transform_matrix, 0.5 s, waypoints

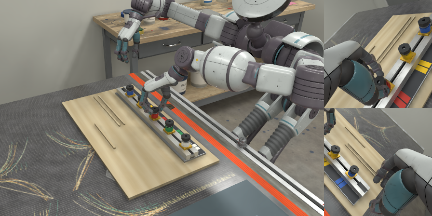R 637 -309 181, 1 0 -100, 94 33 0, 41, tips 21 27 153, 34 88 155, 9 88 154. L 694 18 89, 3 -1 -100, -88 48 -3, 20, tips 32 -37 153, 34 -81 155, 8 -74 153. Base. Camera 1296 1041 806, -45 -73 -52, -85 52 1
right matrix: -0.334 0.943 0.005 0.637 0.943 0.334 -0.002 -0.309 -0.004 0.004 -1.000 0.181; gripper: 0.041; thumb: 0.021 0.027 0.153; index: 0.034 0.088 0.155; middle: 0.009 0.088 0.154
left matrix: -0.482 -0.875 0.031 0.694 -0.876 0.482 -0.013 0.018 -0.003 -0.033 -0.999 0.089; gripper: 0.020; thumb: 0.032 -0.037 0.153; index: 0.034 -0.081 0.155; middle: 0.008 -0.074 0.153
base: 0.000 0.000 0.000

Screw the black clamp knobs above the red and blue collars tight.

right matrix: -0.334 0.943 0.006 0.637 0.943 0.334 -0.002 -0.310 -0.003 0.005 -1.000 0.180; index: 0.034 0.088 0.154
left matrix: -0.380 -0.924 0.030 0.692 -0.925 0.380 -0.012 0.015 0.000 -0.032 -0.999 0.110; gripper: 0.022; thumb: 0.032 -0.036 0.153; index: 0.034 -0.082 0.155; middle: 0.008 -0.075 0.153
